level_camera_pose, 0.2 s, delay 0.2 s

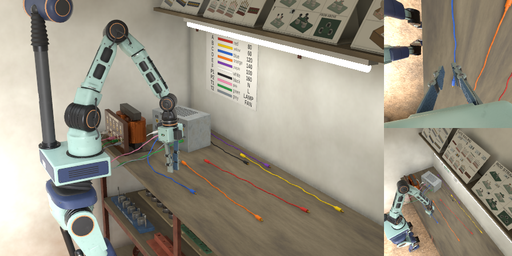R -85 876 2127, 5 100 -5, 64 0 77, 25. Base. Camera 966, 0 31 95, 100 1 0
R479719782505600495564500577025 B500500500

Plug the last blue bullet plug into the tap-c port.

R497721765505600493580500560025
